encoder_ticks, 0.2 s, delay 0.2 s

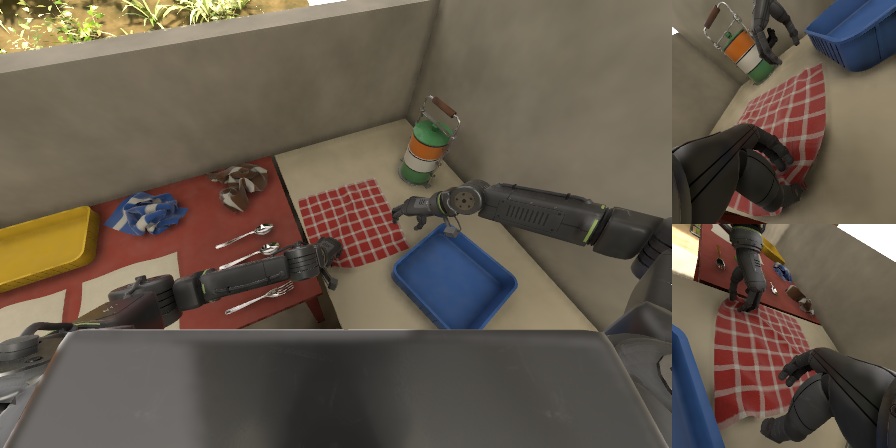R joints 64 62 -97 103 91 -31 -33, 455 -211 872, 0 0 -100, 44 90 0, 48, tips 12 9 104, 20 70 105, 5 70 105, -8 34 56, -18 33 50. L joints 26 32 -75 114 6 -62 48, 367 10 813, 1 0 -100, -84 55 -1, 23, tips 13 -20 104, 20 -56 105, 5 -56 105, -8 -34 51, -18 -34 47. Torso joints 799. Base. Head 0 60. Camera 119 -1 1452, 50 0 -87, 0 -100 0
2781,2757,947,3219,3086,1700,1674,48,12,9,104,20,70,105,5,70,105,-8,34,56,-18,33,50,2343,2417,1194,3348,2113,1339,2597,23,13,-20,104,20,-56,105,5,-56,105,-8,-34,51,-18,-34,47,799,0,0,2048,2048,2730

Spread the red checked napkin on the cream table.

2781,2758,947,3219,3086,1700,1674,48,12,8,104,20,70,105,5,70,105,-8,34,56,-18,33,50,2351,2423,1202,3381,2128,1311,2593,23,13,-19,104,20,-54,105,5,-56,105,-8,-34,53,-18,-33,48,799,0,0,2048,2049,2730
